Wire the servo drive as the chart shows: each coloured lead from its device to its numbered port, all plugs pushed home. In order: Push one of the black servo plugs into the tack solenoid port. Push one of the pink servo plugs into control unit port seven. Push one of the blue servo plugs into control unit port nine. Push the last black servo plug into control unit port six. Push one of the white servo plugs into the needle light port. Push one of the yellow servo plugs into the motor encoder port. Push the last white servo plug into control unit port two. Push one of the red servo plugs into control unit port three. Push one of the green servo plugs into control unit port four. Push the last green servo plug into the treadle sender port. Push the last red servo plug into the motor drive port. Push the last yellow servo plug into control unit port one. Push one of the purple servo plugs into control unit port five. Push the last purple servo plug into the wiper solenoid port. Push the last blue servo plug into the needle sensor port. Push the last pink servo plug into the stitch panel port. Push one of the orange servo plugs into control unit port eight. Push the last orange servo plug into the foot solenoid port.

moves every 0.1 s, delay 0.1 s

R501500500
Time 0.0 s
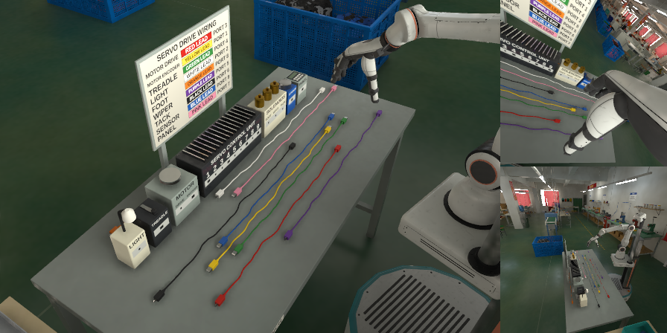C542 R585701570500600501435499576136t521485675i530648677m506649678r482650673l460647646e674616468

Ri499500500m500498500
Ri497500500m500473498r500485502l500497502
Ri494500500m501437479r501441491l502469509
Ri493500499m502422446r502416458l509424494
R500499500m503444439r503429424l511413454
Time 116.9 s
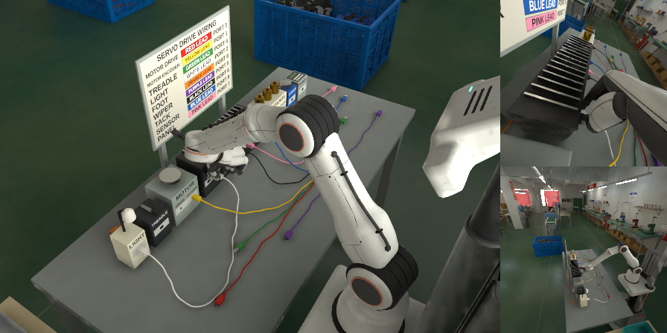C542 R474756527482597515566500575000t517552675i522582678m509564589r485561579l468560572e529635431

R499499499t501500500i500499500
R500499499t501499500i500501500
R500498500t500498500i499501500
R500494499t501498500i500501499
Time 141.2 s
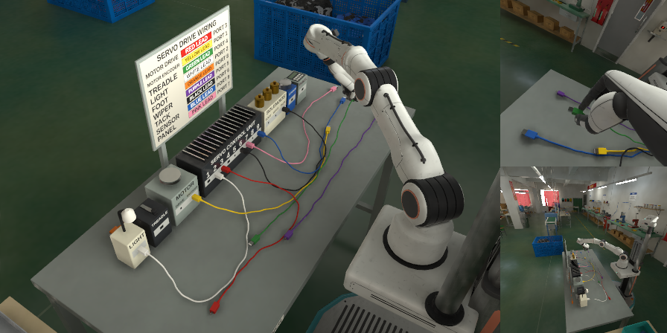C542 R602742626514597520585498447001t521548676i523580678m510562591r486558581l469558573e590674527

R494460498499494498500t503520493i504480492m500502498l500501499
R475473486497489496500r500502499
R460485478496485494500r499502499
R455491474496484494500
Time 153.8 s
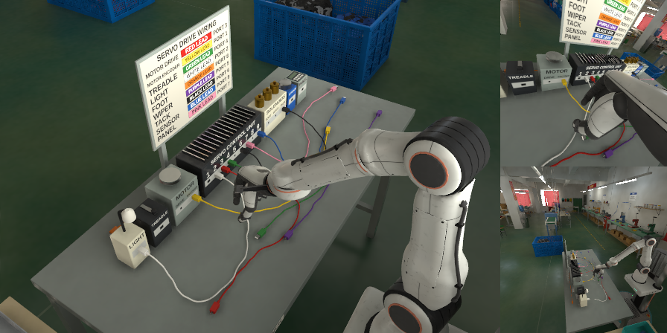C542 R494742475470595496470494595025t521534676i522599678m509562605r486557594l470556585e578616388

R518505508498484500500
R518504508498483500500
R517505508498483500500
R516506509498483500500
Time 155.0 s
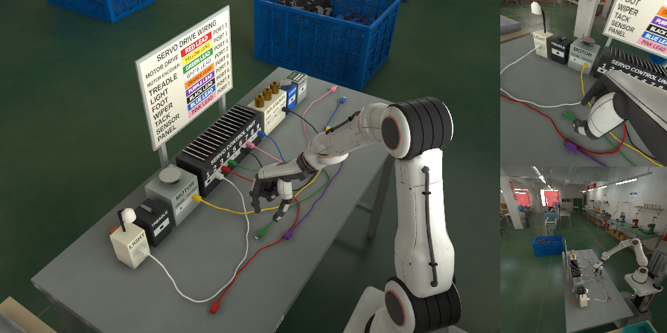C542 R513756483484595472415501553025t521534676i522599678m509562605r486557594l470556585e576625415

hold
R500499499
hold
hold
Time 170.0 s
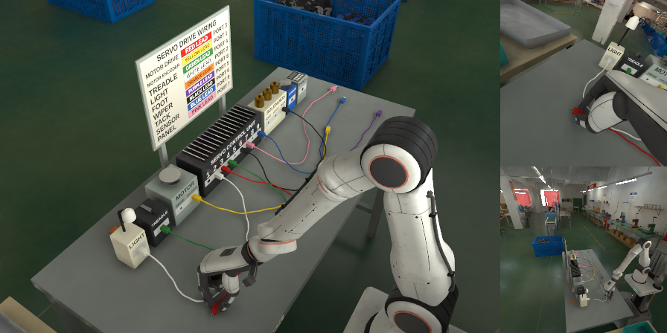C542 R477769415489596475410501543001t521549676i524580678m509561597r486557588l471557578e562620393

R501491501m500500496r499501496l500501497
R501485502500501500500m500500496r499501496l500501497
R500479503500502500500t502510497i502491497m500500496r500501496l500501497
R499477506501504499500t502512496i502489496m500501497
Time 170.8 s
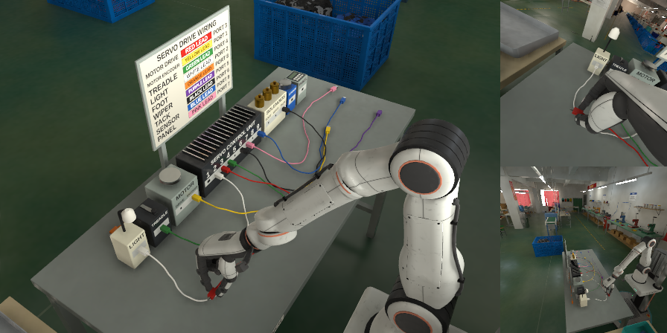C542 R476757421487597479416501554002t521549676i523580678m509563590r486559580l469559573e571617386

R494493526502518498500t503521493i503480492
R494493525502518498500i503479492r500501499
R493493526502519499500i504479492
R494493527502518499500
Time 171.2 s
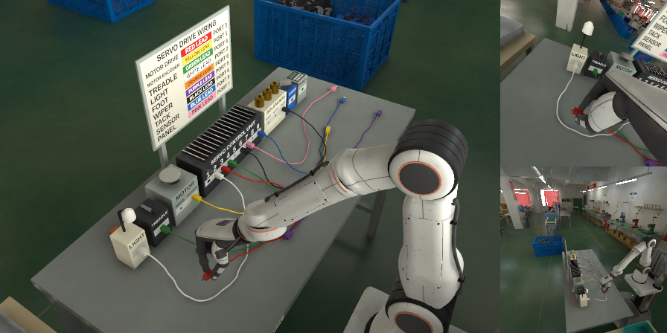C542 R472754434484598485437502577002t521549676i523580678m509564589r486561580l469560572e569618386

R494493527502518499500
R494493526502518499500
R494494525502519499500
R494494525501519500500
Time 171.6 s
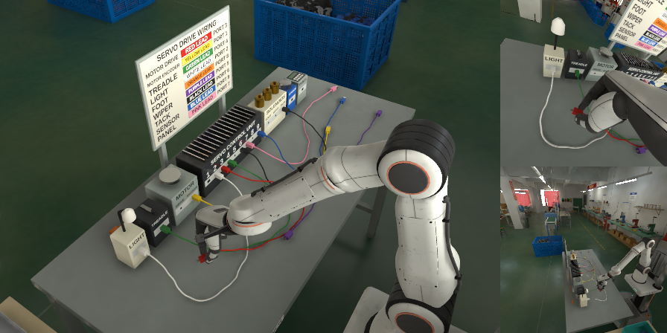C542 R469751445482598490457501590002t521549676i524580678m509564589r486561580l469560572e566618388

R494496525501518500500
R494497524501518500500
R494498523501519500500
R494498523502519500500
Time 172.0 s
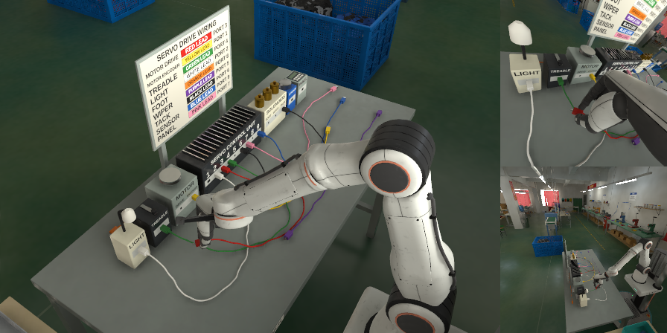C542 R466749457480598497487501599002t521549676i524580678m509564589r486561580l469560572e558621391

R494499524502518500500
R495499523501518501500
R495498523501518501500
R495498522501518501500
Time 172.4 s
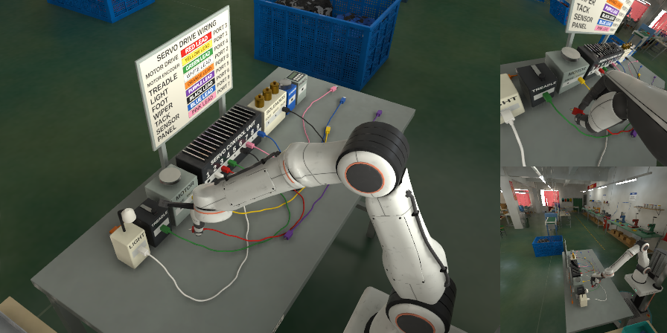C542 R463749466479598503512500599002t521549676i524580678m509564589r486561580l469560572e551625394

R494498522501518501500t504521493
R494500522501518502500
R492504524501518502500
R490510523501516502500
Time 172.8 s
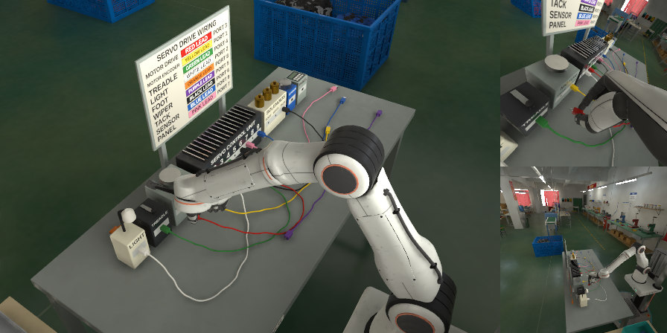C542 R460749478478597510542500591002t521549676i524580678m509564589r486561580l469560572e540632401

R488516519501511502500
R490517513501506501500
R495510506501502501500
R499501501
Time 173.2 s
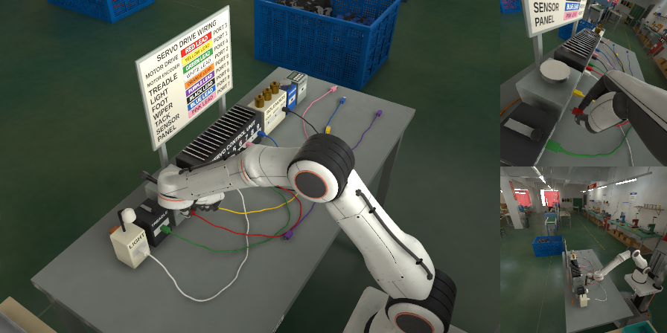C542 R455756486478597513555501584002t521549676i524580678m509564589r486561580l469560572e532640405

Rt504520493i502480492
R501499500t504514496i501486495m500500499
Rt504509498i501491497
Rt503509498
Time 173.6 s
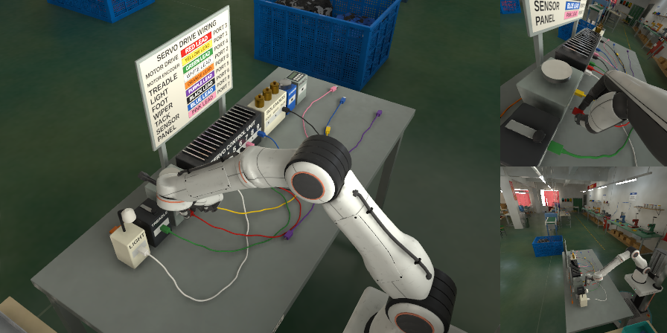C542 R455755486477596514555501584002t522549676i523580678m509564589r486561580l469560572e533640405

hold
hold
R499499500
R498498501
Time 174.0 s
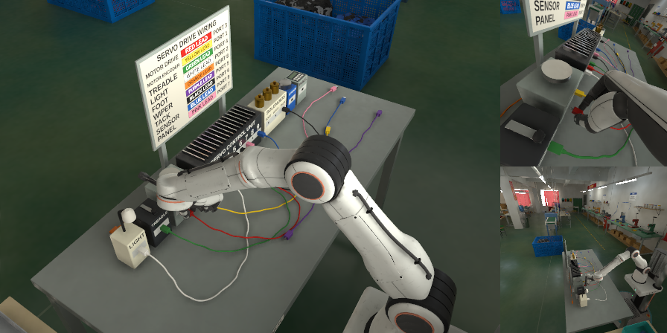C542 R455756486477596514554501584003t523548677i523580678m509564588r486561580l469560572e533640405

R497499502
R497499503
R497499503
R497499503t500511497
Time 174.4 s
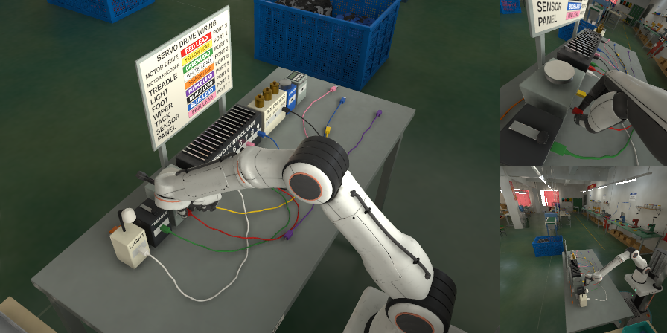C542 R453755487478596514554501584003t523548677i523580678m509564588r486561580l469560572e532641406

R498499501500499500500
Rt501511497i502490497
Rt502513496i502487496
Rt502515496i503485495
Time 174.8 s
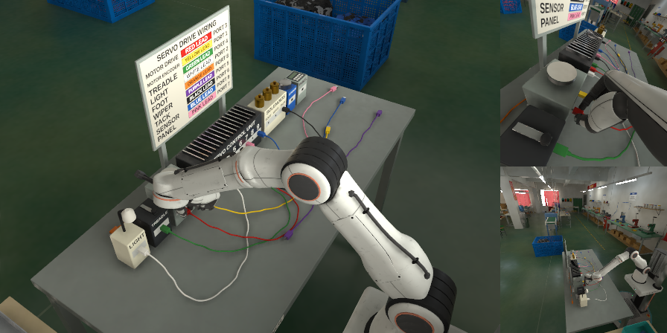C542 R452755487478597514554500584002t522549677i523581678m509564588r486561580l469560572e531641406

Rt502520494i503480493m500500501
R500500501501500501500t503526491i505474489
R499500501501501502500t503527490i505472488
R498500501502501503500i504471488
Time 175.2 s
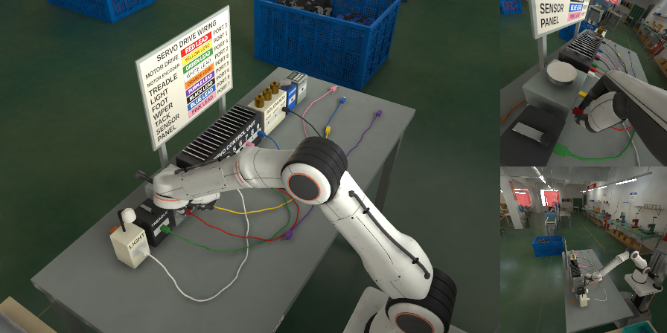C542 R452755487477596514554500584001t522550676i523581679m510564589r486561580l469560572e531641406

R497499501502501503500
R497500500i494470486
R495499500t507525491i491471486
R495499500t509525491i492470486
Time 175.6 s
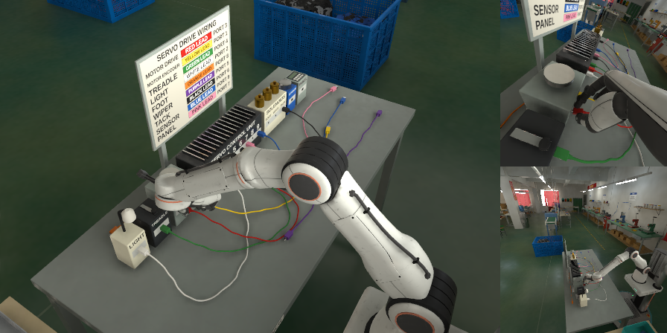C542 R452756488475595517557500582000t520552676i537579679m510564589r486561580l469560572e531642406

R497500499t513525491i498471487
R499500500500500501500t512528490i505473489
R498499501t510526491i504476491m500500499
R498500502t511528489i505473488
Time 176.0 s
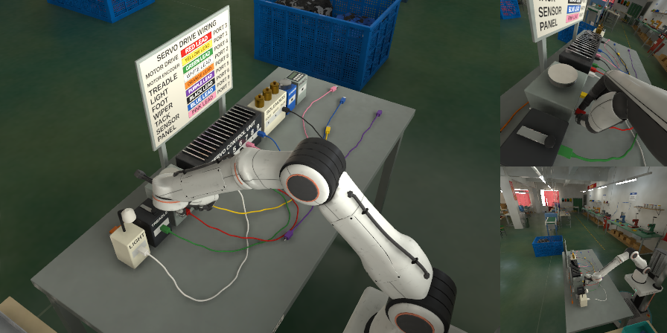C542 R451755488474595517556501583001t520550676i524580678m510564589r486561580l469560572e530642406

R497500503
hold
Ri502471488
hold
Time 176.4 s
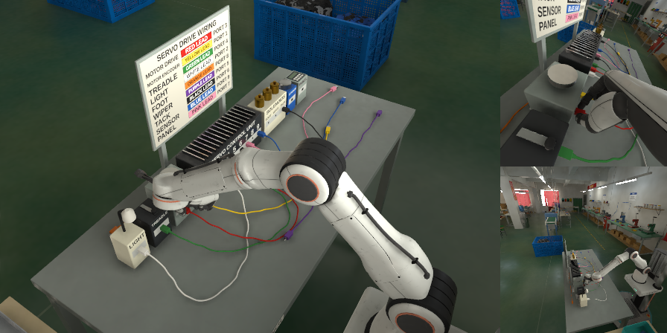C542 R451756489474595517556501583000t521551676i527581679m510564588r486561580l469560572e530642406

hold
R496498500501502500500t510525491i499469486
R495499500501504500500
R495499500500505500500
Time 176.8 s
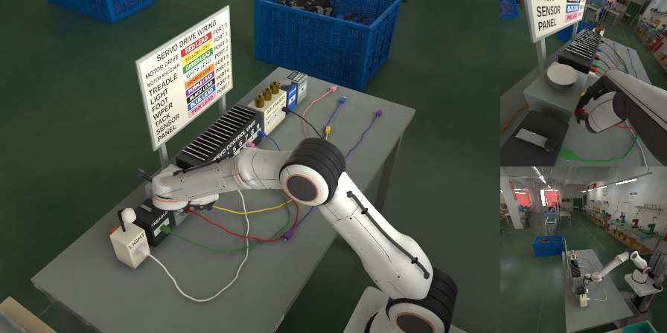C542 R450755489475595518558500581000t521551676i525581679m510564588r486561580l469560572e529644406

R497500501500506501500t512527490i505473489
R497499501
R497499502
R496499503
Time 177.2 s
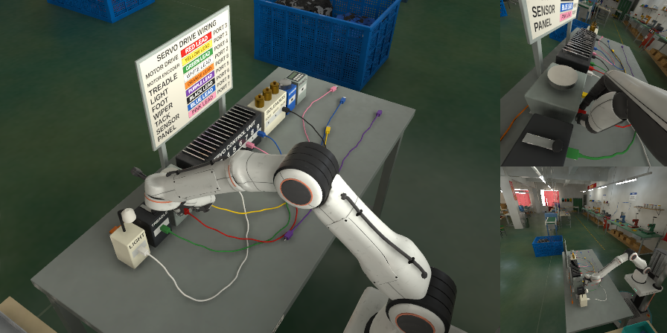C542 R449755489476595519563501577001t521551676i523581678m510564588r486561580l469560572e528645407

hold
hold
R499499501t510520493i504479492
R501499499t503507498i501493498
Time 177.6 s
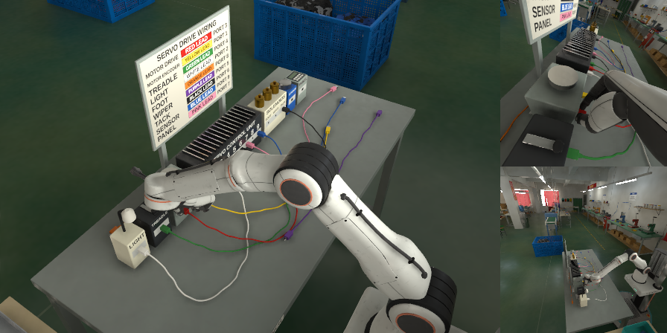C542 R449755489476595519563501577001t521551676i523581678m510564588r486561580l469560572e527645407

Rt500499500i500501500
R500499500500501500500t499499500i499501500
R501494499t500498500i500501500
R504489497t500498500i499502500
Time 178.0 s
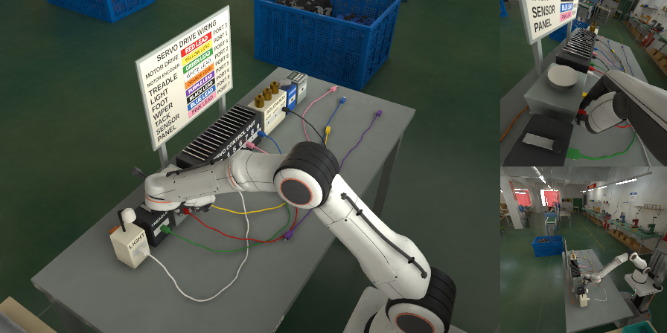C542 R449755489476595519564501577004t520549676i522584679m510564588r486561580l469560572e528645407

R515485491t500495500i499506499m500499502r500499502l500499502
R525485484t501489500i499512499m500500503r500500505l500500504
R531485480t501487500i499514499m499498510r500498505l500498505
R532486479m499499506r500498509l501497508
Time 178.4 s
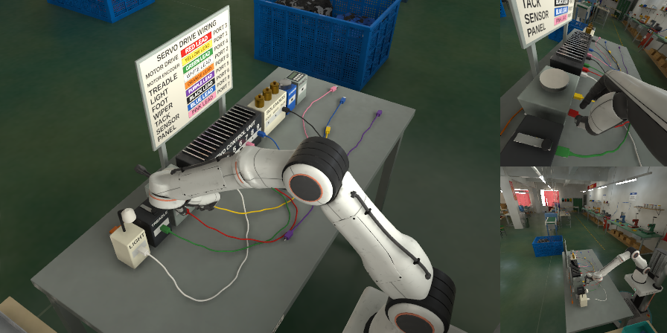C542 R456749484475595520564501577016t521541676i522592678m510563591r486560583l468559575e536636402

R537487476i500504500m499499510
R542488473m500500508r500499507l501500504
R545488471r500500503l501500502
R544490472r500499502l501500502
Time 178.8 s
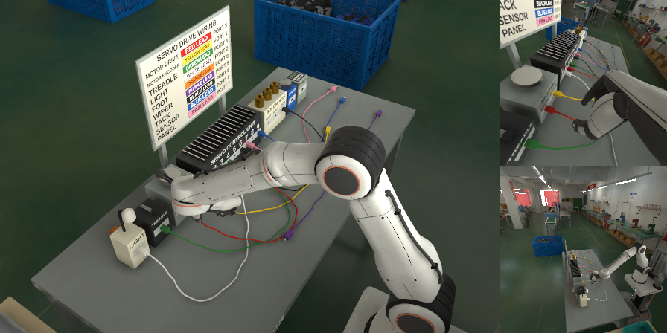C542 R473744473475595520564501577025t521534676i522599678m509562603r486558592l469557582e551625394

R537494476m500500502r500499502
R529499482l500499502
R525501484
R524501485
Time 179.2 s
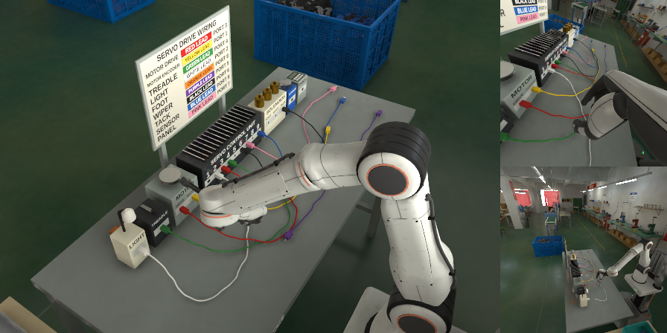C542 R488742464475595520564501577026t521534676i522599678m509561605r486557594l470556584e562620388

R515500491
hold
R501500500
hold
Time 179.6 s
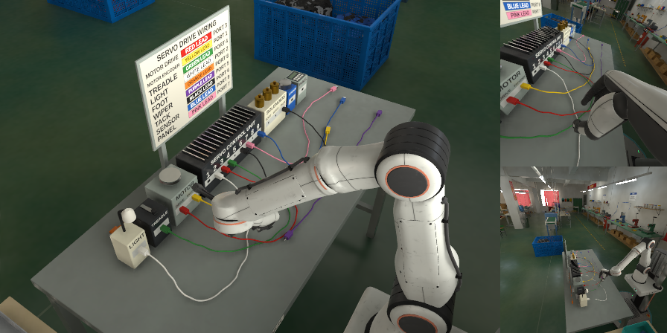C542 R493742460475595519564501577025t521534676i522599678m509561605r486557594l469555585e565619386

hold
B501496500
B502490500
B503483500
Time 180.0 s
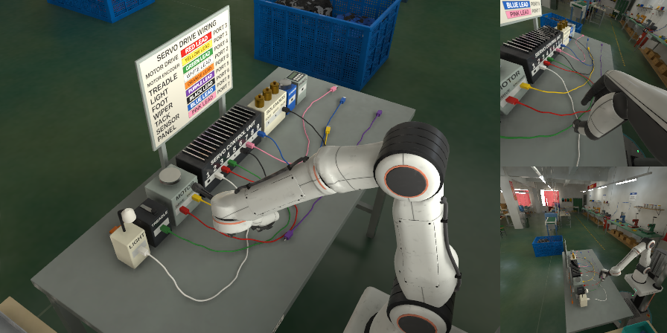C542 R493742461476595519564500577025t521534676i522599678m509561605r486557594l469555585e565619388

B504477500
B505470500
B506464500
B508458500
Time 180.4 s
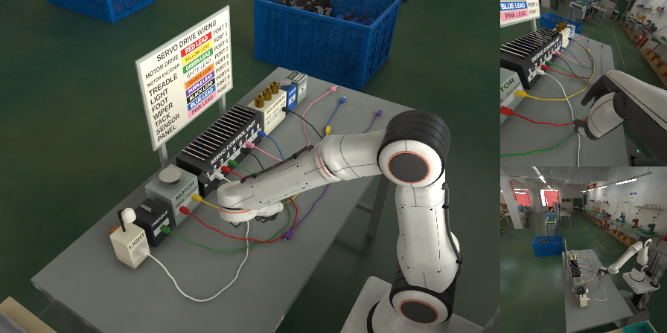C542 R497742470476595519564500577025t521534676i522599678m509561605r486557594l469555585e569619396

B509452500
B509447500
B510443500
B511439500
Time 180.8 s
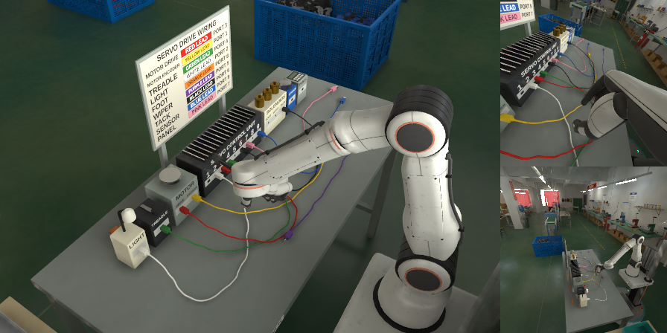C542 R506743492476595519564501577025t521534676i522599678m509561605r486557594l469555585e579619421

B511435500
B511433499
B512431499
B513430500
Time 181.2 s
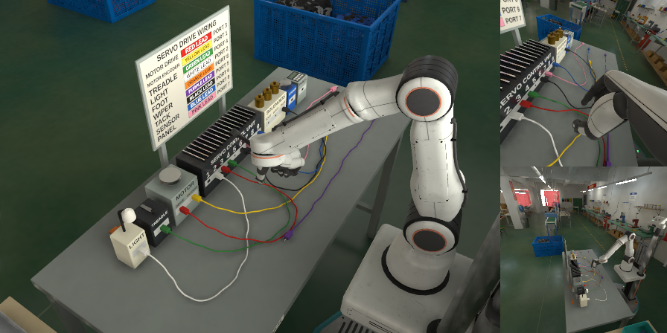C542 R516742516476595519564501577025t521534676i522599678m509561605r486557594l469555585e587619442

B513428500
B513428500
B513429500
R500499500 B512431500
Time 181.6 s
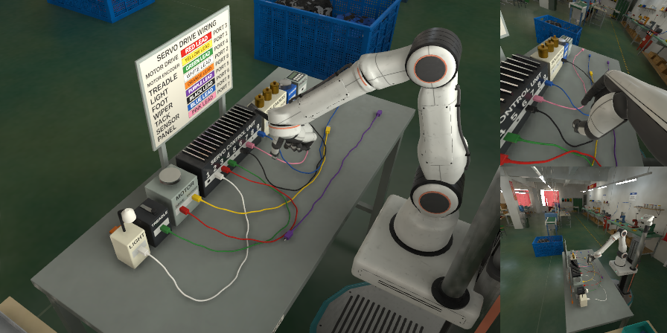C542 R529742548476595519564501577025t521534676i522599678m509561605r486557594l469555585e602619478

B512434500
B511437500
B510440500
B510444500
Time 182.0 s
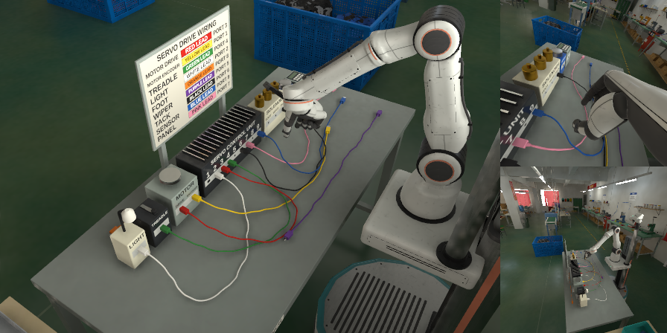C542 R538742573476595519564501577025t521534676i522599678m509561605r486557594l469555585e610619498

B510448500
B508453500
B507458500
B506465500
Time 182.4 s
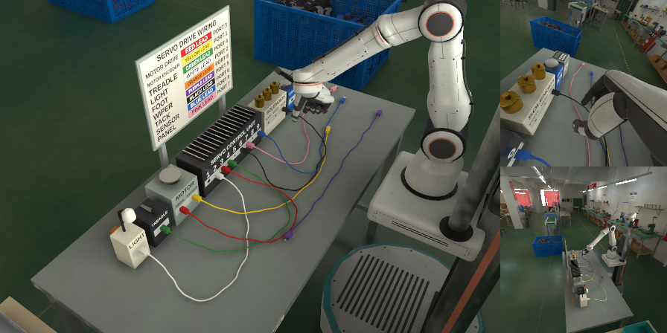C542 R547743594476595519564501577025t521534676i522599678m509561605r486557594l469555585e619619520

B505472500
B504478500
B503484500
B502491500
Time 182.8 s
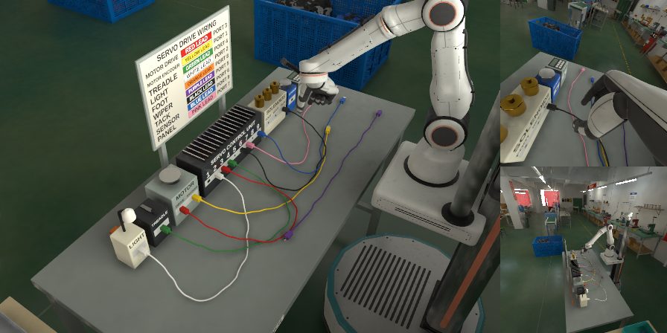C542 R552742606476595519564501577025t521534676i522599678m509561605r486557594l469555585e624619532

hold
hold
hold
hold
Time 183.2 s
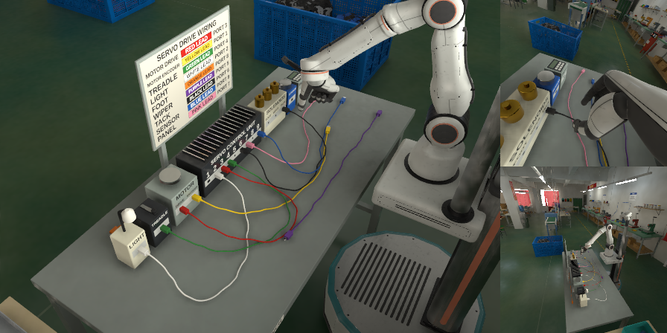C542 R553742608476595519564501577025t521534676i522599678m509561605r486557594l469555585e625619534

R502487500500502500500
R504476498499504501500
R508480496498509501500
R511492495498514501500
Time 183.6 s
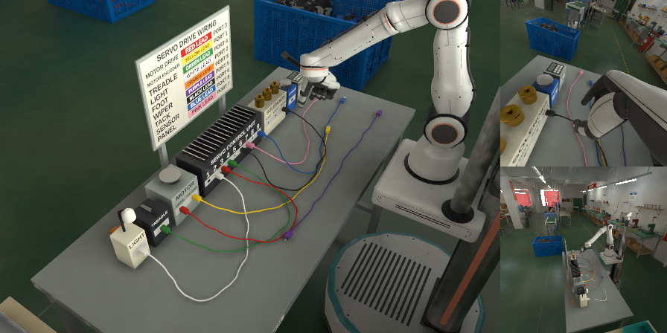C542 R554736608476595520568502574025t521534676i522599678m509561605r486557594l469555585e628618533

R511501494498517501500
R512506494498518501500
R512509494498517501500
R512509494498517501500
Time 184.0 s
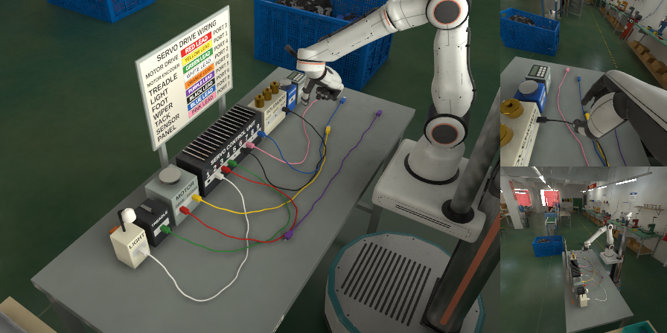C542 R559736606479595522582505557025t521534676i522599678m509561605r486557594l469555585e626618534

R512509494498517500500
R512508494498517500500
R512509494498517499500
R511508495498517499500
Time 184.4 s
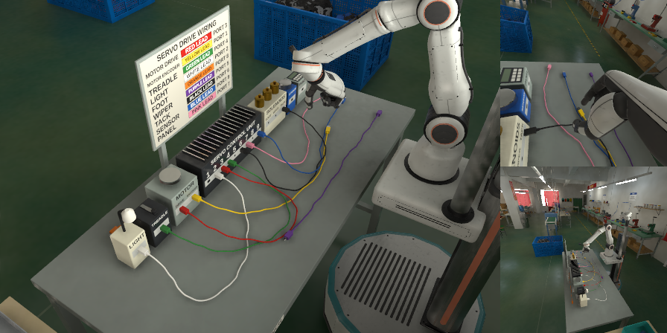C542 R564740603484596525594507534025t521534676i522599678m509561605r486557594l469555585e622620536

R510508495499517499500
R511508494499518499500
R510508495499517498500
R510510495499517498500
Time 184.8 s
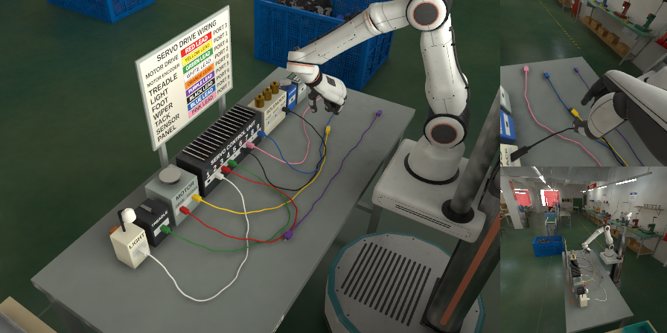C542 R569744601492596527599506508025t521534676i522599678m509561605r486557594l469555585e616622539

R510516495499516498500
R510523495499515498500
R507526497499511499500
R504524499499505499500
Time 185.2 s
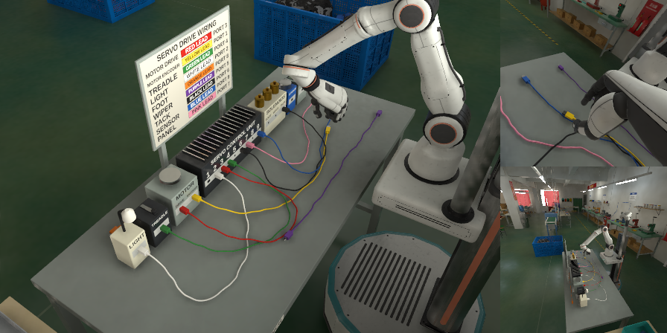C542 R573753599503596526598502481025t521534676i522599678m509561605r486557594l469555585e608627546

R502514499
R501504500500500501500
hold
hold
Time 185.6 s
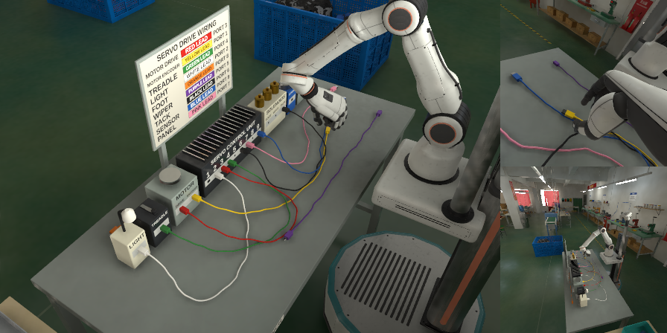C542 R574759599504597526598502478025t521534676i522599678m509561605r486557594l469555585e605629547

R501505504t500501500i500498500
R502511509t500503500i500496500
R503514510500500499500
R502512508t500503500i500496500
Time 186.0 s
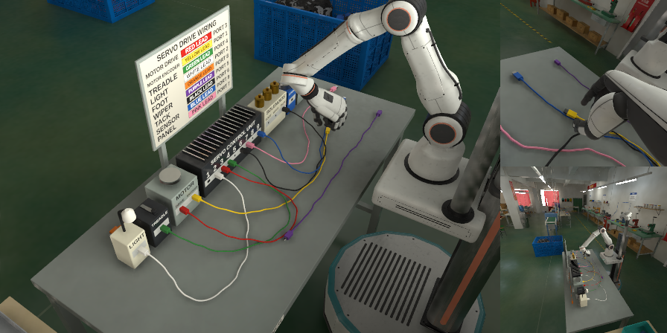C542 R574762601504597525598502478023t521535676i522597678m509561605r486557594l469555585e603631550

R501512504t500503501i500496500
R501511501i500496500
R501509500t500503500i500496500
R501506499t500505500i500496500
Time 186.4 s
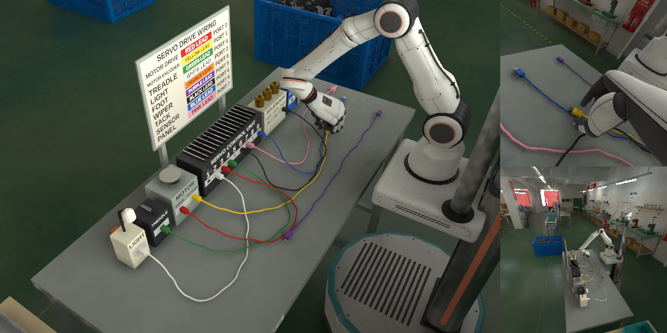C542 R574767603505597526598501478017t522538677i522593678m509561605r486557594l469555585e600633552

R501504499t500505500i500496500
R501503499t500504500i500495500
R501502500t500504500i500495500
Rt499505500i500495500
